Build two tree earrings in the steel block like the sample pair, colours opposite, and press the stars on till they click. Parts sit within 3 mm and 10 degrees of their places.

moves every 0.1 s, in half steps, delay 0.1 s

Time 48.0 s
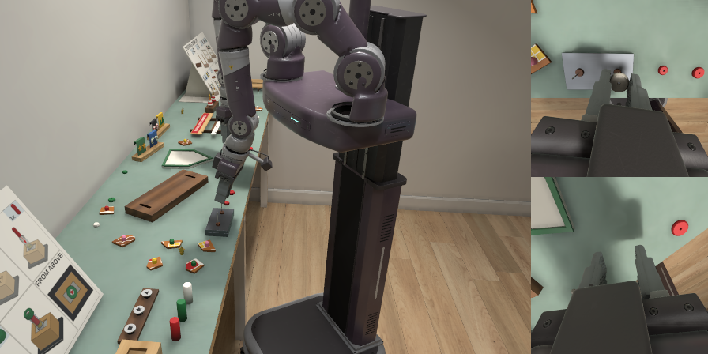C527 R470654616500600499565501576039e472527615 L473653513473596507524500597024e489528508

R561528572502546498500
R546524548502532498500
R529520529504520500500
R516512513504510500500
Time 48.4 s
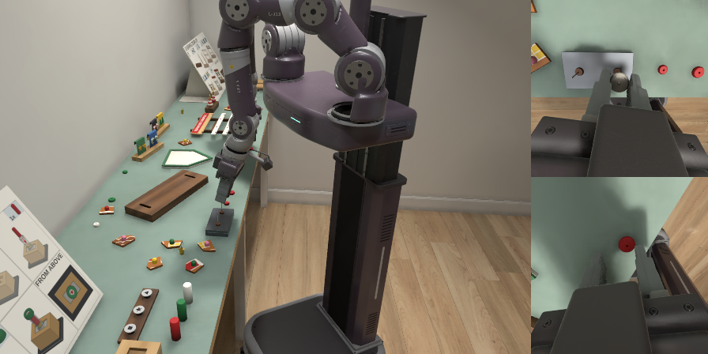C527 R484661633500600499588500547039e485534630 L473653513473596506524500597024e489529508

L500500498500502500500
R502500500
L500498498500500500500
L502498500
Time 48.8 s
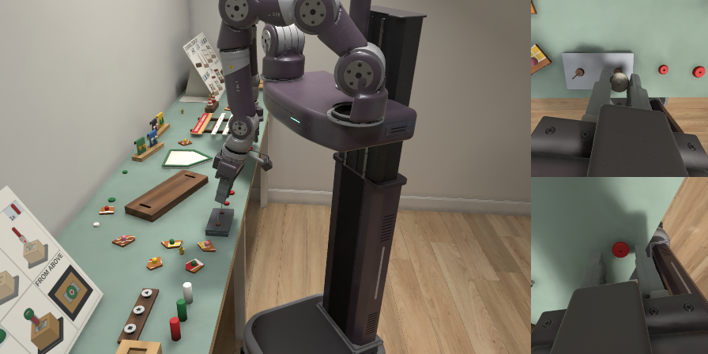C527 R485662635500600500590500544039e487536631 L473653513473596507525500597024e489529508

hold
hold
R502498496
hold
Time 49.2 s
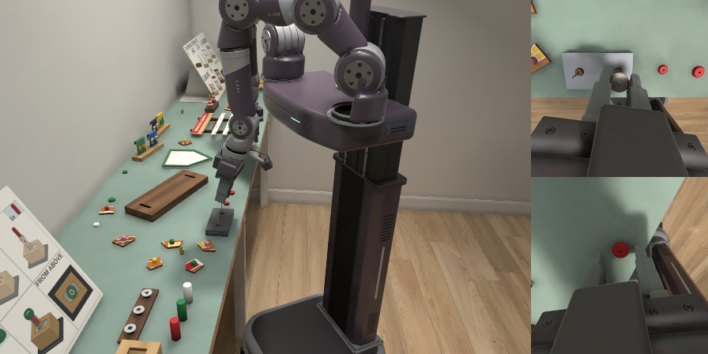C527 R485662635500600501590500544039e487536631 L473653513473596506525500597024e489528508

R500498498
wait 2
L500500498
L500502496
L502504496
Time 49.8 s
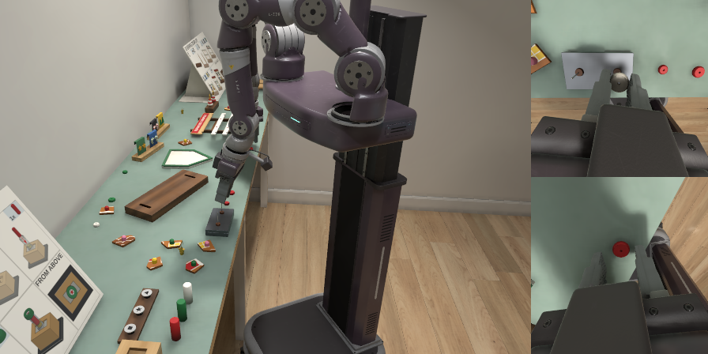C527 R485662634500600501590500544039e487536631 L473653513473596506525500597024e489529508

L502506498
L502508498
L502508498
L502506498
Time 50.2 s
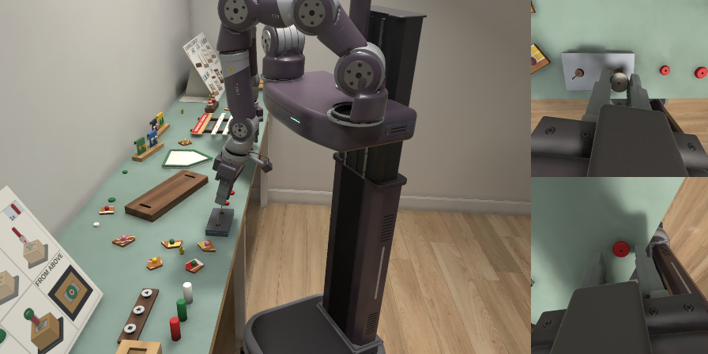C527 R485662634500600501590500544039e487536631 L473654512473596506525500597024e488530508

hold
L502498498
hold
hold
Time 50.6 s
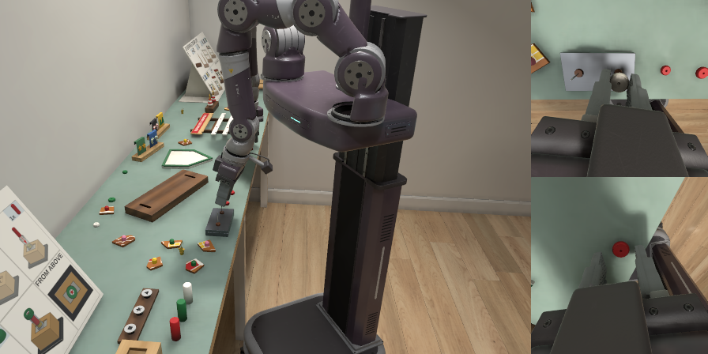C527 R485662634500600501590500544039e487536631 L473655512473596506525500597024e488531508

hold
hold
hold
R502512500
R502526502 L502504500
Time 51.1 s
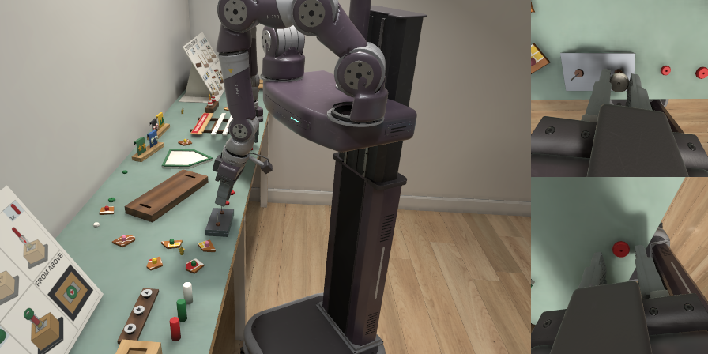C527 R485662634500600501590500544039e487536631 L473655512473596506525500597024e488530508

R502526502 L502526500
R502520502500502500500 L502546498
R500514500 L500540498
R500506498500500500461 L500520498500500500512
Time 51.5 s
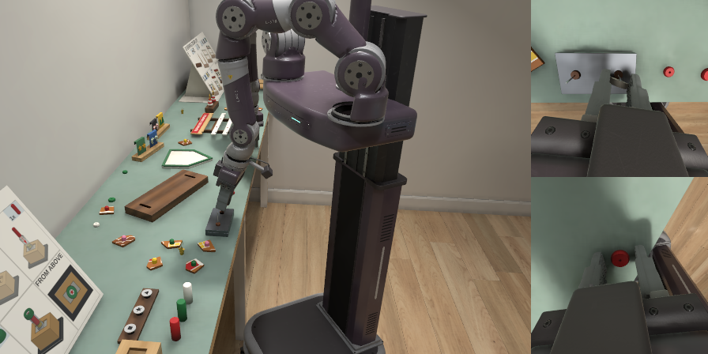C527 R485668635500600500590500544039e486541633 L473660512473596506525500597024e487536509

hold
hold
hold
R500496500 L502494498
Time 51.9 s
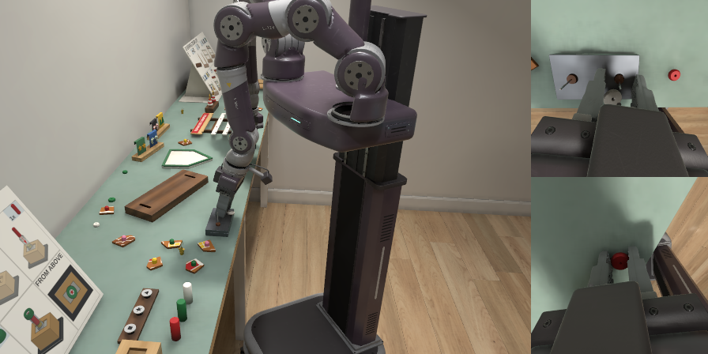C527 R485669635500600500590500544023e486542633 L473663512474596506525500597036e486539509

R500478498 L502476498
R498458490500496500500 L502456496500498500500
R487448464500484500500 L503442476500492498500
R472444433500472500500 L502440446500482494500
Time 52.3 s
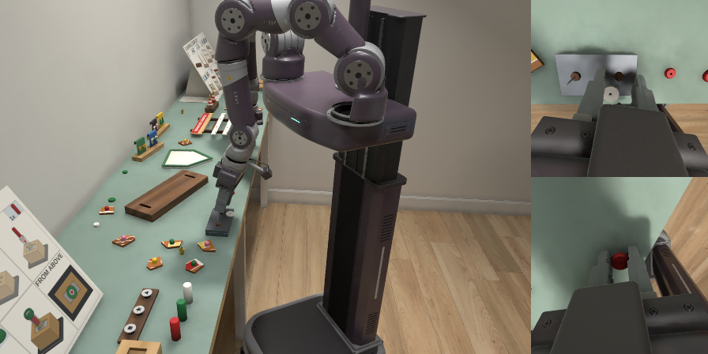C527 R484664634500600500589500545023e486538632 L473658512474596506524501597036e487534508

R461452407500458500500 L503460406500468488500
R456462386498444500500 L505482372499456484500
R460472382498438502500 L505496358499450484500
R464478385498434502500 L509500356501448482500
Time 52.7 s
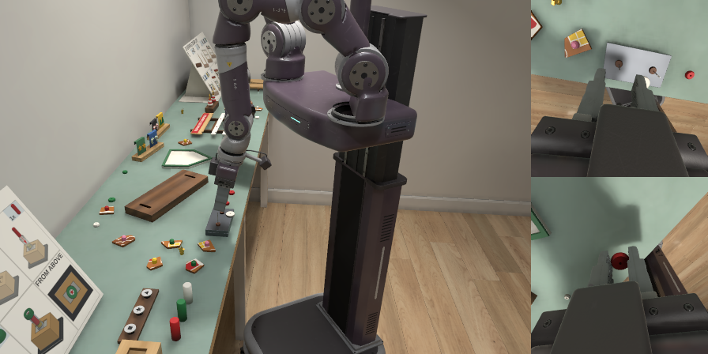C527 R476654615501600501572499570023e475527616 L473649493480598501502500600036e489524493

R470484389496432500500 L509502360503450482500
R474488395496432500500 L509504366503454484500
R480490397496432502500 L510504386504464488500
R482490397496434502500 L509502406504472490500
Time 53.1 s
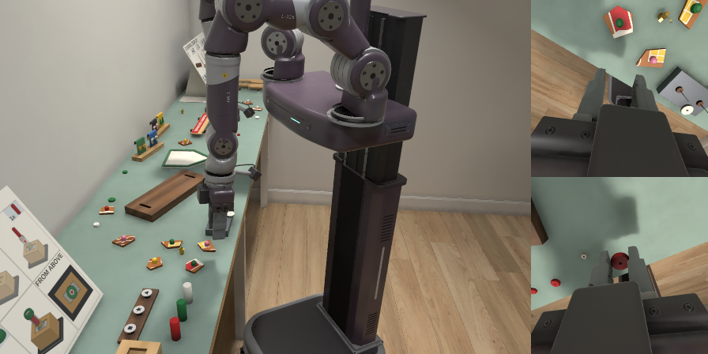C527 R468650590500600501528499596023e463524591 L475650463494600498465500594036e491524469

R484492391498432500500 L508502432502480492500
R486494385498432500500 L505502458500488496500
R488496378496434500500 L503502478500494498500
R491496374496436500500
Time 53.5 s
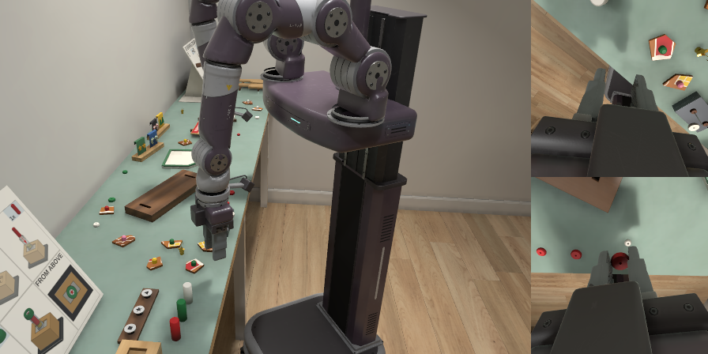C527 R464649566500600501477499597023e463522565 L476650448500600500451499587036e494527458

R495496372498440500500
R503498372498446498500 L502498502
R507500370498452500500
R509500368498456500500
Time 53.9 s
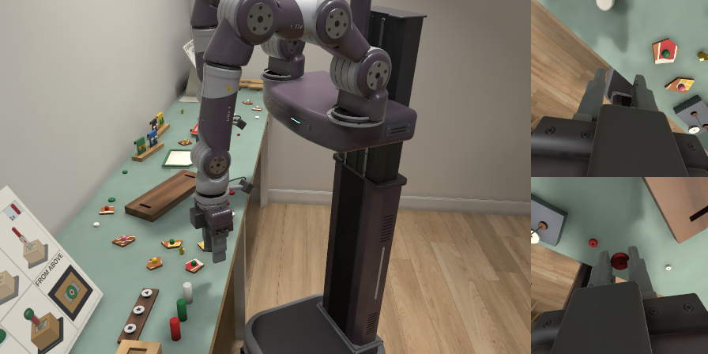C527 R464648537500600500437500578023e470522543 L476650447500600500450500587036e494527458

R519504369500460500500
R525506371498464500500
R524508393498472500500
R523510417498480498500
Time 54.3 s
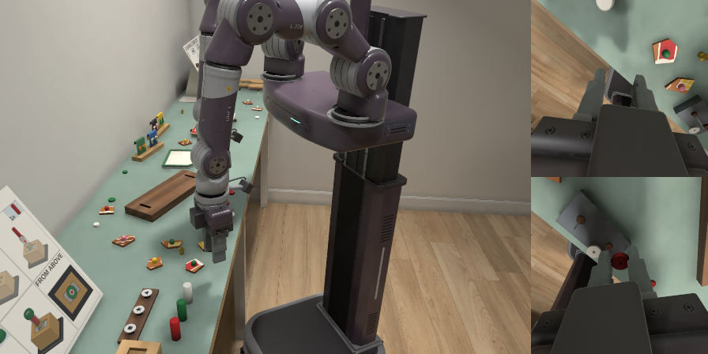C527 R467649508499600501417499555023e480526527 L476650447500600500450500587036e494527458

R516514449498488498500
R509516474498494500500
R504512490
R502504498498498500500
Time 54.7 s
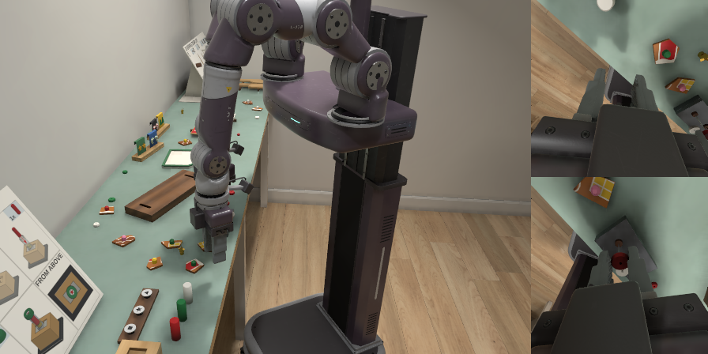C527 R471652495500600501411500546023e483531521 L476650447500600500450500587036e494527458

hold
hold
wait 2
R500498504
R500498506
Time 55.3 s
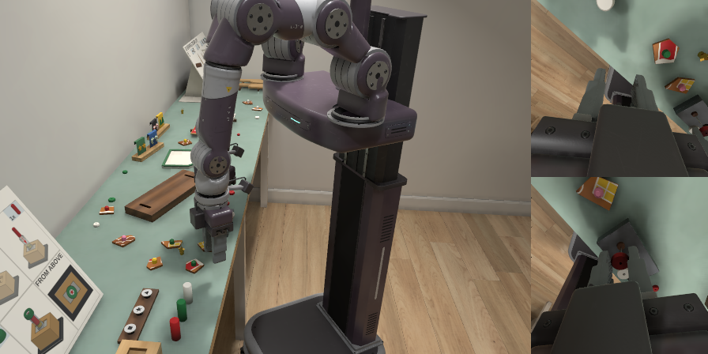C527 R471653495500600500411500545023e483532520 L476650447500600500450500587036e494527458

hold
hold
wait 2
R502500500
R502504500
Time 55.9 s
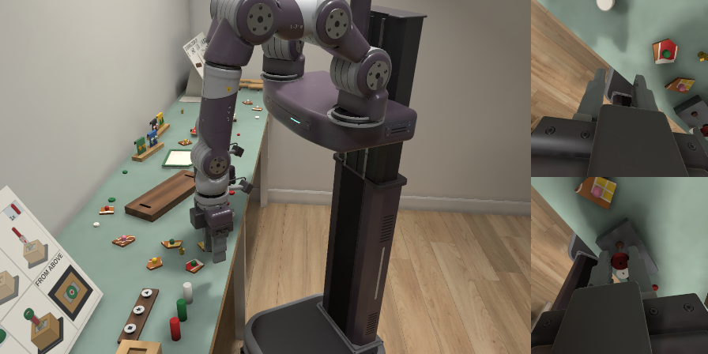C527 R471653495500600500411500545023e483532521 L476650447500600500450500587036e494527458

R502506502
R500506502
R500506502
R502504502
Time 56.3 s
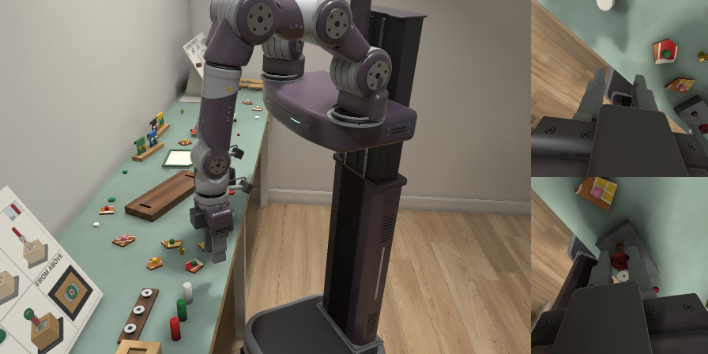C527 R471654495500600500411500545023e483533520 L476650447500600500450500587036e494527458

R502502504
hold
hold
hold
R500522502
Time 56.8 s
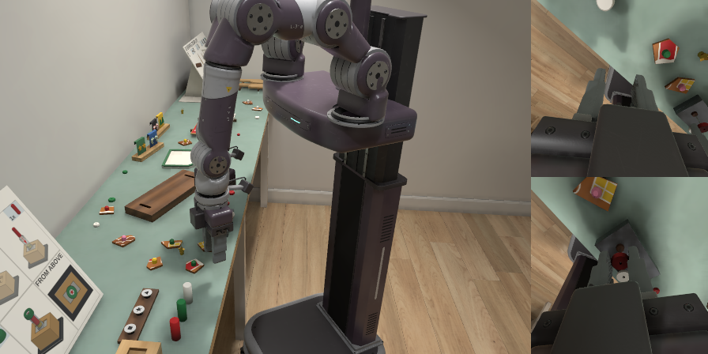C527 R471655495500600500411500545023e483534520 L476650447500600500450500587036e494527458

R502542502
R502534502
R500516502498500502513
hold
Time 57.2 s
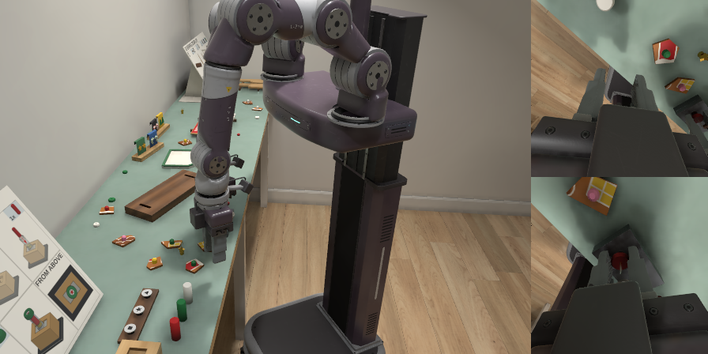C527 R471662495500600500411500545023e482540518 L476650447500600500450500587036e494527458

R502498502500500500500
hold
R500496500
R500478502
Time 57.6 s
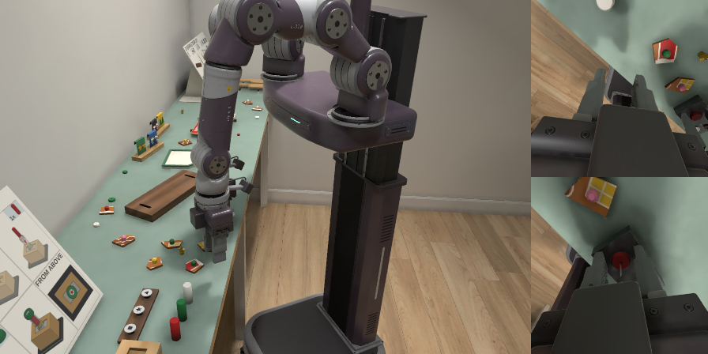C527 R471662495500600500411500545036e482540518 L476650447500600500450500587036e494527458

R498456504
R487436516500506500500
R473430533500514500500 L502496506
R448444562498526502500 L501496522498508500500
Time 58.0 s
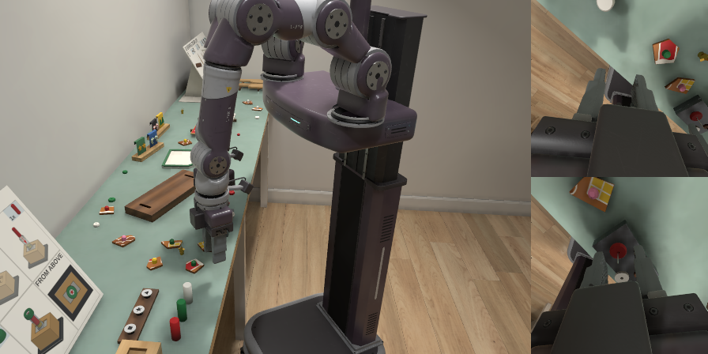C527 R469653496500600500412500547036e482532521 L476650447500600500450500587036e494527458

R427464589498536502500 L501496542498518500503
R420480607498540502500 L500496564500528500500
R426488613498542504500 L501494584500538500500
R434490616498546504500 L504494602500548500500
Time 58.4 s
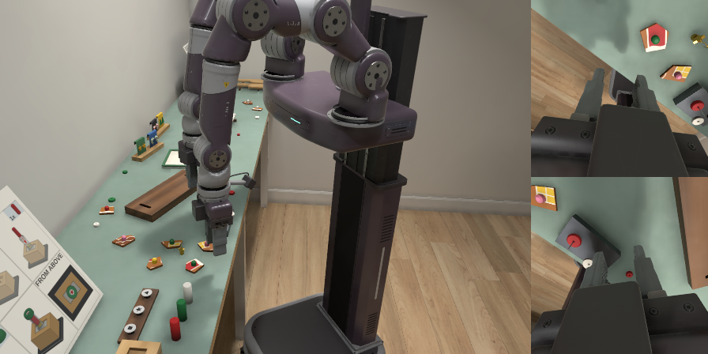C527 R455645514499600498426501567036e473523535 L476650455500600500462500592039e493526463

R440494620500548504500 L506494612500556500500
R446498624500546504500 L506496616500560500500
R449498628500548504500e467498587 L506500618500562500503
R457500629502548504500e475500587 L506502616500560500500
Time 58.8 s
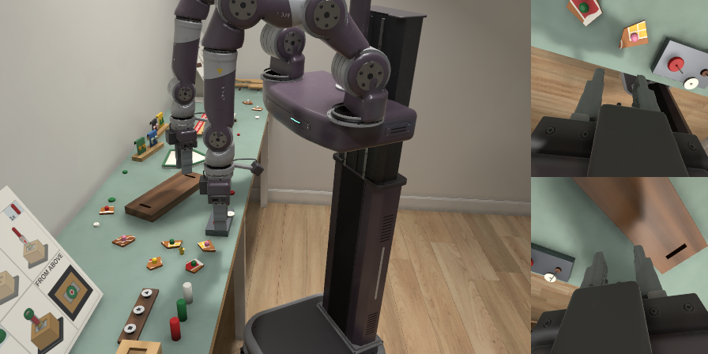C527 R441644540496600496453501588036e463520552 L476649479500600499502501600039e489524481

R463500633502548504500e479504589 L508504614502560500500e485502594
R469500633502548504500 L508508598502552500500
R475502635502550504500 L507514576502542500500
R483506633502548504500 L506516548502528500500
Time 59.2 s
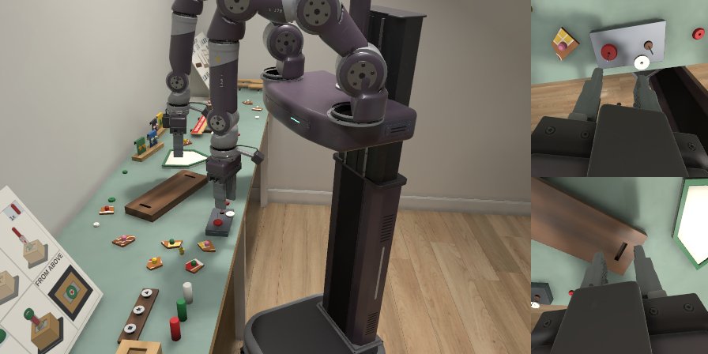C527 R432644568492600498487501599036e458520572 L477650503500600499544501590042e488524501

R489504636502546504500 L507516526502516502500
R497502636502546504500 L508510510
R505504638504544504500
R511506638504542504500 L504500498500500500500
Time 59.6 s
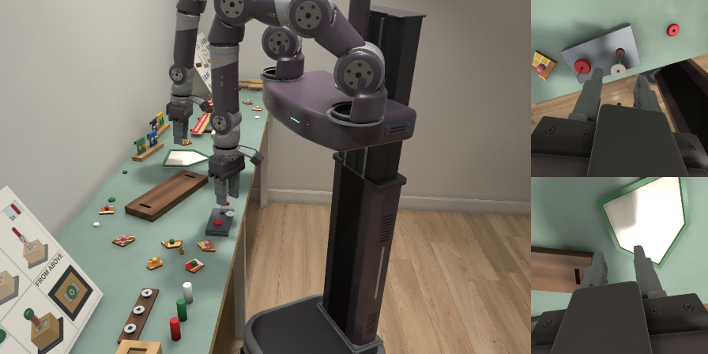C527 R429645598490599501523501597036e458522592 L477653510500600500557500582042e487527508

R517506637504542502500
R521506635504540502500 L502498500
R529506635504540502500
R535506633504538502500
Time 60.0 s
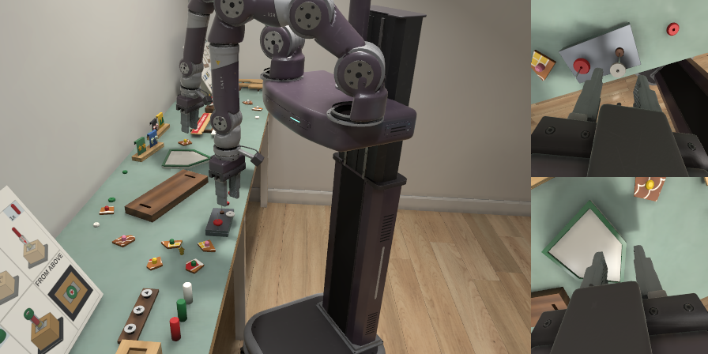C527 R432647627489599506552501586036e462526610 L477653510500600500557500582042e487527508

R543508632504536502500
R549508630504534502500
R554508626504534502500
R562510622506532502500
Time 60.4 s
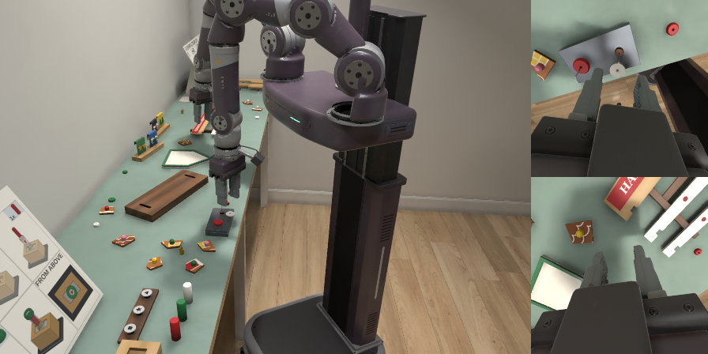C527 R440649656490599510573501568036e470531626 L478653510500600500557500582042e487527508

R568512620506532500500
R572512617504530500500
R576512613504528500500
R582514609506528500500
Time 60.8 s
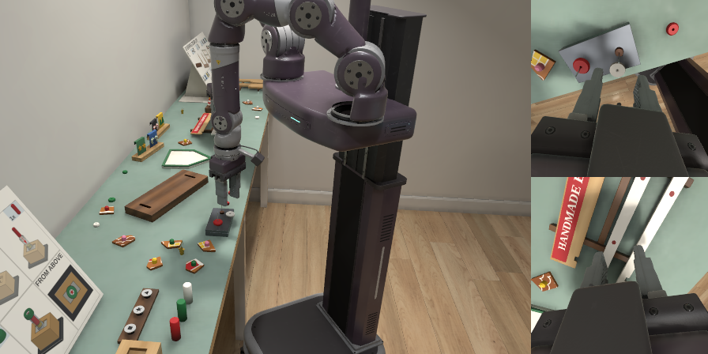C527 R454651683492599514587501549036e480539639 L478653510500600500557500582042e487527508

R586516603506528500500
R593518599506528500500
R593520589506524500500
R584522571504520500500
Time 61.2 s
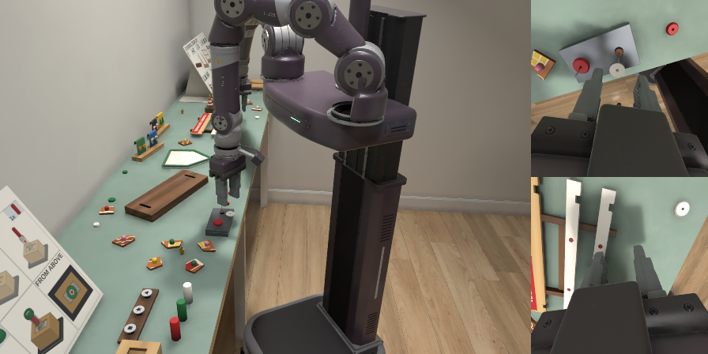C527 R473655706494598518595500530036e491549649 L478653510500600500557500582042e487527508

R568522554504516500500
R547520536504512500500
R529518519
R514510508502504500500
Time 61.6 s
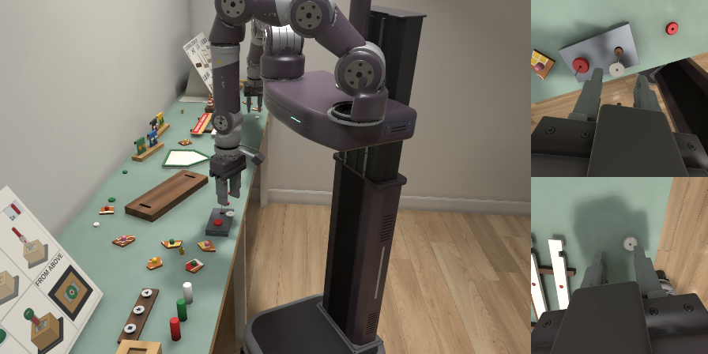C527 R487660718496598520598500518036e500560654 L478653510500600500557500582042e487527508

hold
hold
hold
hold
hold
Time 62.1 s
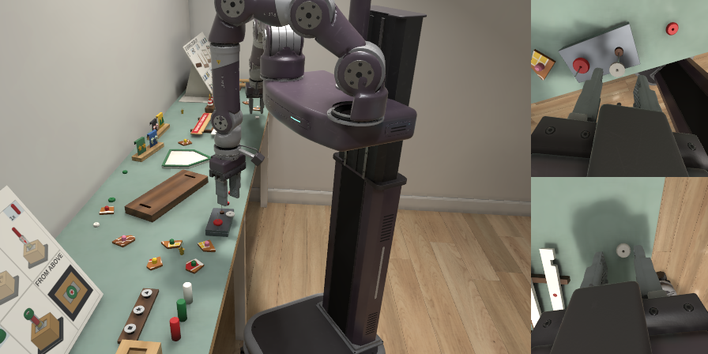C527 R489661720496598521599500516036e501562654 L478653510500600500557500582042e487527508

R500498494 L498500496
hold
hold
hold
L500500496500486500500
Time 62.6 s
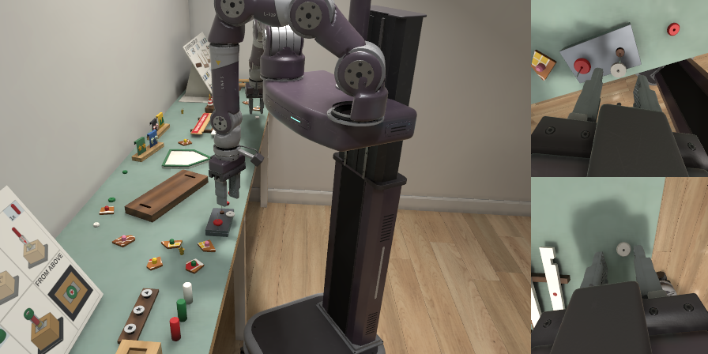C527 R489661719496598521599500517036e501562654 L477653510500600500557500582042e487527507

L498504496500474500500
L500524496500476500500
L500544496500484500500
L500544498500492500500
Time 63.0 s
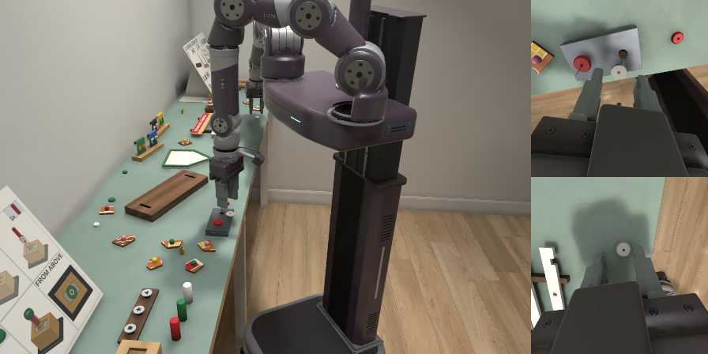C527 R489661719496598521599500517036e501562654 L477654510500600500546500589042e486529507

L500534498
L500516498
hold
hold
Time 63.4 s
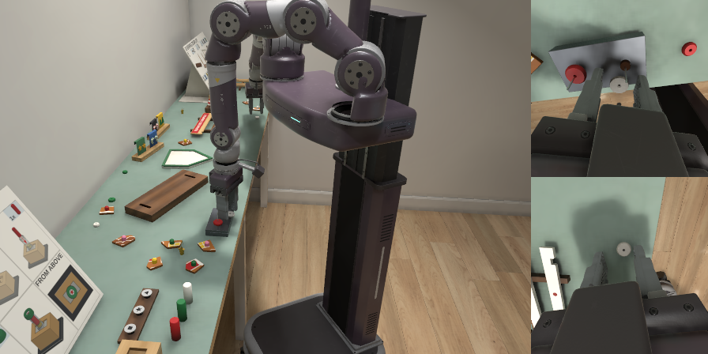C527 R489661719496598521599500517036e501562654 L477663509500600500541500591042e484537507

hold
hold
L500500500
L502502500
L502504498
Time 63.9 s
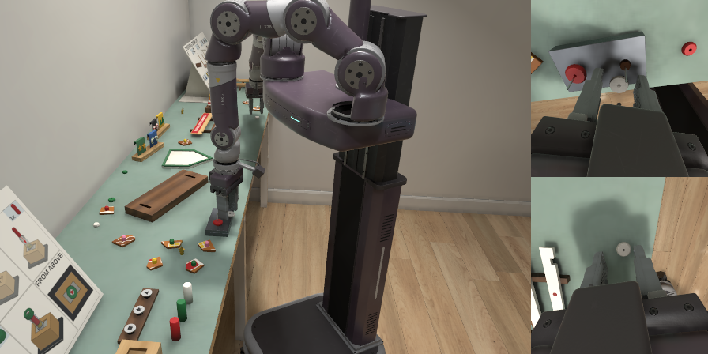C527 R489661719496598521599500517036e501562654 L477663509500600500541500591042e484537507

L500504498
L500504498
L502506498
hold
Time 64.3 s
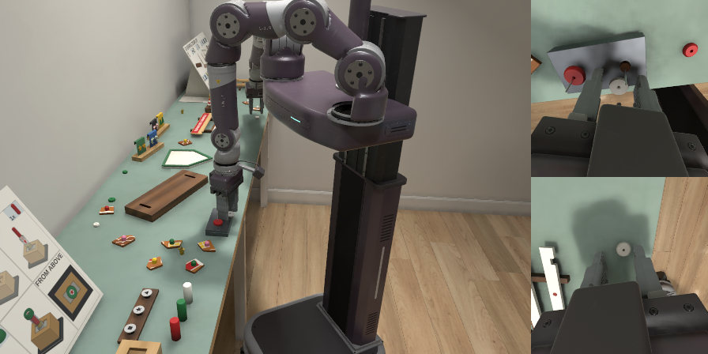C527 R489661719496598521599500517036e501562654 L477664509500600500541500591042e484538508

L500500498
hold
hold
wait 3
L502500500500498500460
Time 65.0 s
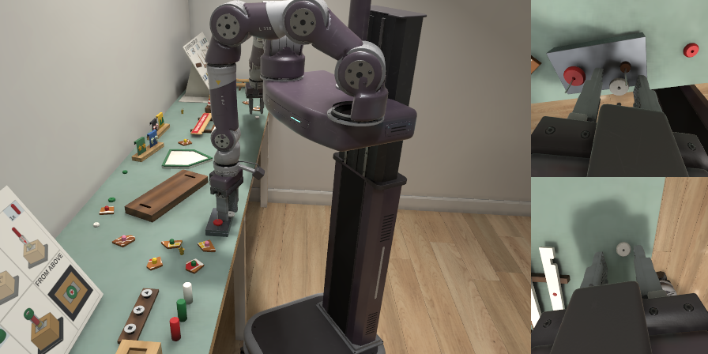C527 R489661719496598521599500517036e501562654 L477664509500600500541500591042e484538507

L502500500500498500460
L502500498500500500462
hold
hold
hold
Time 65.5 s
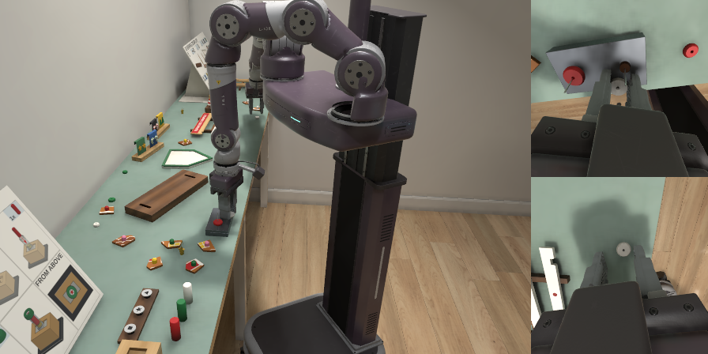C527 R489661719496598521599500517036e501562654 L477664509500600500541500591023e484538508

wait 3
L502500498
hold
hold
L502482498
L500460500
L496440504502504500500
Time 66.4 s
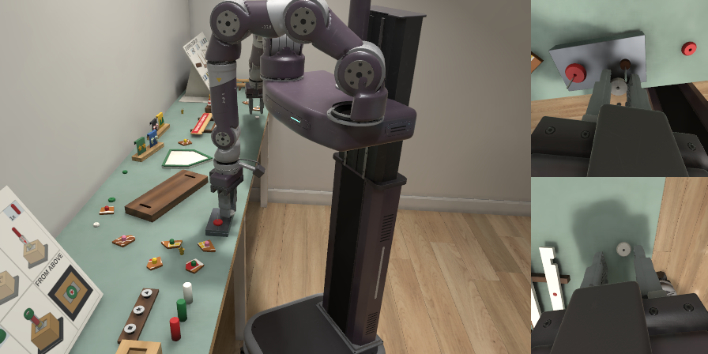C527 R489661719496598521599500517036e501562654 L477661509500600500541500591023e484536508

L486434513500512500500
L459464537500530500500
L436508554500544498500
L442538548500538500500
